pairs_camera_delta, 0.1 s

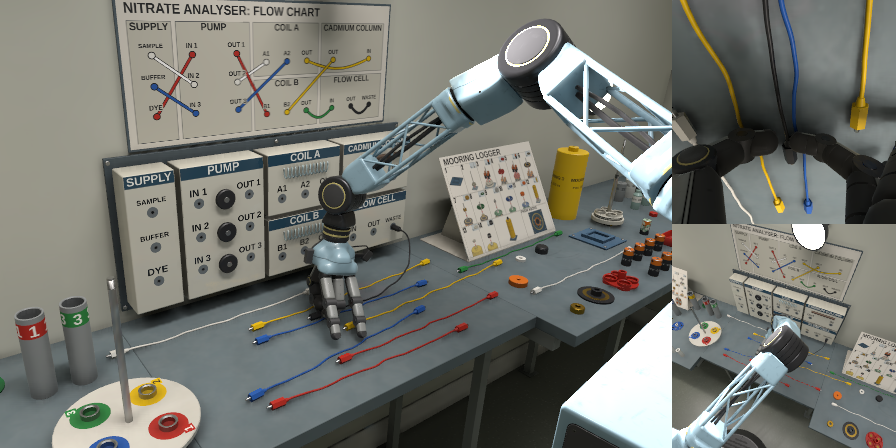R -30 200 1251, -16 96 25, 44 29 -85, 11, tips 0 -18 158, 30 125 156, 0 16 160, -30 125 157. Base. Camera 652, 3 -93 -37

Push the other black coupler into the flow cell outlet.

position x=+1 y=+0 z=+0 grip=-8 thumb thumb_x=+0 thumb_y=+4 thumb_z=+0 index index_x=+0 index_y=+0 index_z=+0 middle middle_x=+0 middle_y=-5 middle_z=+0 ring ring_x=+0 ring_y=+0 ring_z=+0 | base forward=+0 left=+0 turn_left=+0.0
